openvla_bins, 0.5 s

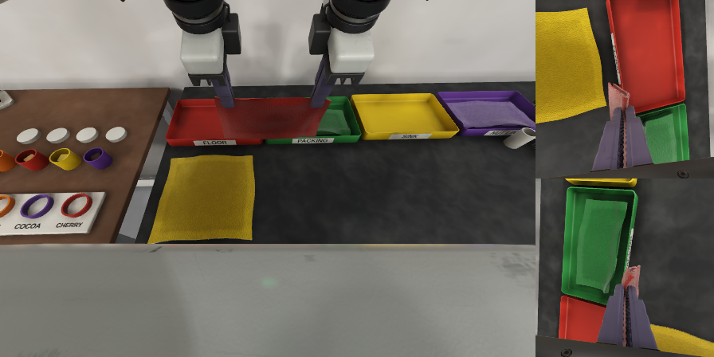R 106 -170 399, 0 23 97, 2 97 -23, 5. L -85 -168 395, -1 22 98, -2 -97 22, 5. Base. Head 0 60. Camera 467, 0 -50 -87

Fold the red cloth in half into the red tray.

85 89 152 153 128 129 0 85 90 151 153 128 129 0 128 128 128 128 128
